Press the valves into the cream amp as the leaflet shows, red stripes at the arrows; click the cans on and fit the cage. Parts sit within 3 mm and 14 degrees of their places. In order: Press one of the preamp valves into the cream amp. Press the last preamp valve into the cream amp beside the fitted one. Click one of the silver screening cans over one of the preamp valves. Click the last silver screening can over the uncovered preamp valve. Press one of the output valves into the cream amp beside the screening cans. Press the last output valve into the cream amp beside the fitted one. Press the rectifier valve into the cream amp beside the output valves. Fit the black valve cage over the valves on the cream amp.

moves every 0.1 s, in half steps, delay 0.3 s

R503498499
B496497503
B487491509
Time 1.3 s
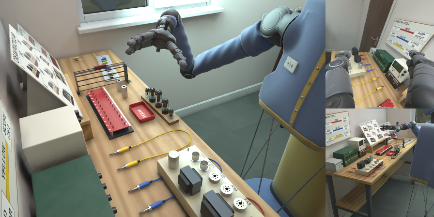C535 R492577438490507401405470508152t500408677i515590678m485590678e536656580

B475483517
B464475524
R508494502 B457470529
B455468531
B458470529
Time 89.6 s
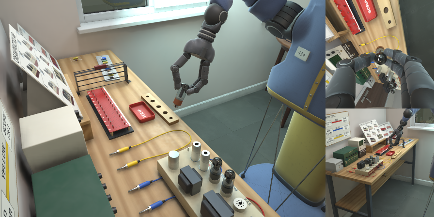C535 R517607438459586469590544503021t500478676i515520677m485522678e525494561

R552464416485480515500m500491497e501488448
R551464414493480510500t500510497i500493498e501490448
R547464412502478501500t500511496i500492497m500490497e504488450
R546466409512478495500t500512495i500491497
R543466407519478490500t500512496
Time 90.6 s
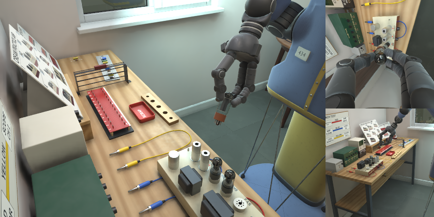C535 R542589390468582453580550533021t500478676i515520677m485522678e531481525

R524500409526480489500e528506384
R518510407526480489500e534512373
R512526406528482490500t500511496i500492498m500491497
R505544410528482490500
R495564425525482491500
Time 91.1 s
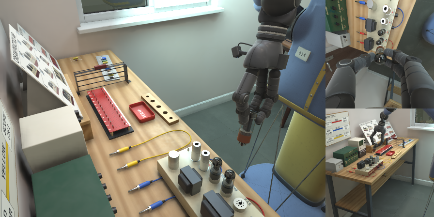C535 R550588365486595473576528559021t500478676i515520677m485522678e538479496

R485578442521484491500
R483582464514486494500t500510496i500493497
R486578479510488498500e509548437
R493562492504492500500t500509497i500493498e503536461
R498544499500496500500t500510497e492528480
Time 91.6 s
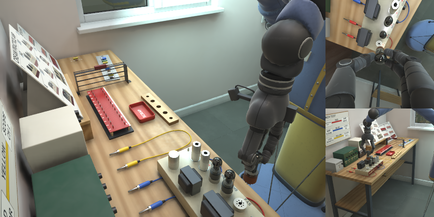C535 R548604345499600496566504575021t500477676i515520678m485522678e548489460

R499520502t500512496i500491498m500490497
R501506503i500491497
Rt500511496i500492497
Rt500510496m500491497
Rt500509497i500493498
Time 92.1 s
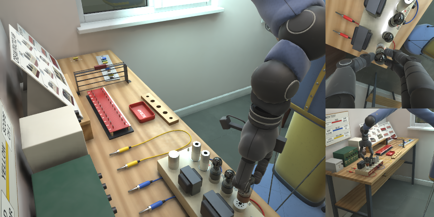C535 R546617343500600499562501579021t500477676i515520678m485522678e548497451

Ri500494498m500492498
hold
R502498501
hold
Rt500508497m500492497
hold
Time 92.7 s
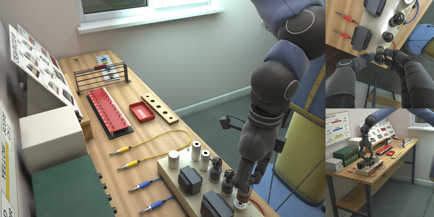C535 R546618343500600499562501579021t500477676i515520678m485522678e547497452

Ri500494498m500493497
R502500501502500501500
R502506501504498502500
R504512500504498502500t500511496i500493497m500491497
R504516500i500492497m500490497
R503514499502500501500t500512496
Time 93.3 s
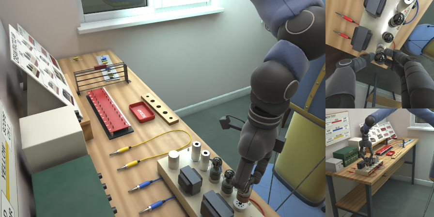C535 R546618343500600499562501579022t500477676i515520678m485522678e548497451

R502510501i500491497
R503506499t500513495
hold
Rt500512496
hold
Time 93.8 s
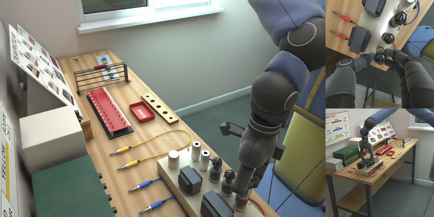C535 R546622343499600502561499579021t500477676i515520677m485522677e548499448

hold
R502506501t500519492i500486495m500484494
R504514502t500522490i500483494m500482493
R504516502t500523490m500481493
R502516501i500482494
R502524501t500523490i500481493m500479493
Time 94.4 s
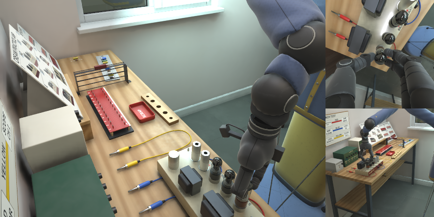C535 R546624343499600502561499579020t500478676i515520677m485522677e548500448

R504530502t500524490i500480493m500480493
R504528500t500524489i500480492
Rt500525489m500479492
R504528502t500526488i500479492m500478492
Rt500527487i500478491m500477491
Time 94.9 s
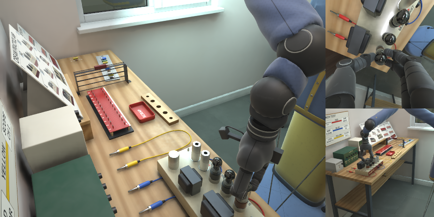C535 R546625343499600501561500579019t500479675i515520677m485521677e547501448

R504526502t500528487i500477491m500476491
R504516500
R504504500
R504498500
R504494500
R505492503500500500500
hold
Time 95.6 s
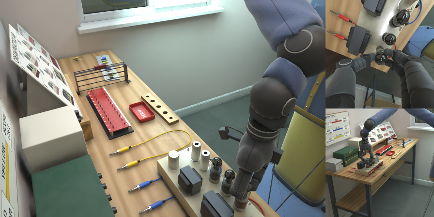C535 R546625343499600502561499579019t500479675i515520677m485521677e547501448

hold
R504496500t500522491i500483494m500482494
Rt500508497i500494498m500494498
R504498500t500499500i500501500m500501500
Rt500498500i500502500m500502500
Rt500497500i500503500m500503500
Rt500497500i500504500m500504500
Rt500490500i500512500m500510500
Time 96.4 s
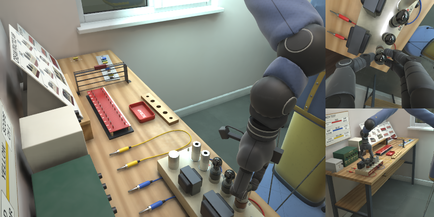C535 R546624343499600502561499579022t500477675i515520678m485522678e547501448

Rt500490501i500513500
Rt500493501i500509500
Ri500503500
R502492501
R502474501
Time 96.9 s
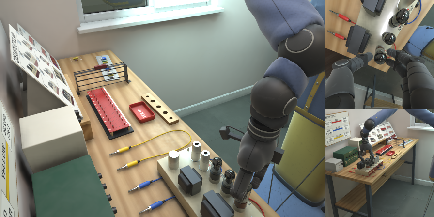C535 R546625343499600502561499579040t500468676i515531678m485530678e547501448

R499460506t500505500i500496500m500496500
R490456519500498500500
R476460537500496500500t500505500i500496500
R455468562497492501500t500505500i500496500m500496500e477468560
R445476582494490503500i500496500m500496500
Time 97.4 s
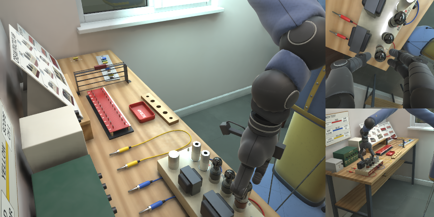C535 R546620344499600502561499579045t500466676i515533678m485533678e548498449

R443478590486490509500i500496500
R442482591481488515500i500499500m500499500
R443484590479488518500t500508498i500495499m500495499
R443488590479488523500t500501500i500501500m500501500e465476629
R444490588480486525500t500506498i500495499m500495499e476478625
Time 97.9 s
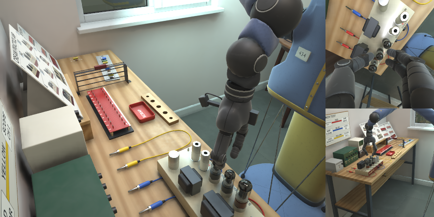C535 R536613359497600498556504583032t500473676i515528678m485527678e540489471

R448490585479486527500t500496501i500500501m500501501e479484620
R448490585482488529500e482490615
R448492584485488533500e486496606
R447494583487488534500e490500599
R448494581491488534500e482514597
